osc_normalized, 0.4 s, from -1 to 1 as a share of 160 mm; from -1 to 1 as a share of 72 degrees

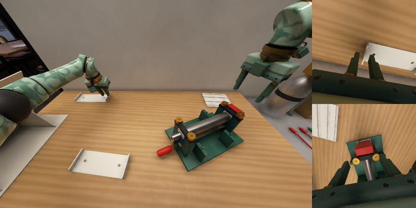R 514 -331 223, 0 0 -100, -91 -41 0, 74. L 716 323 60, 26 0 -97, 0 100 0, 24. Base. Head 1 42. Camera 199 1 447, 74 1 -67, 1 -100 0

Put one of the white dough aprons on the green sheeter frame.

[0.000, 0.000, 0.000, 0.000, 0.000, 0.000, -0.34, 0.018, 0.033, -0.174, 0.000, 0.000, 0.000, 0.57, 0.000, 0.000, 0.000, 0.000, 0.000]
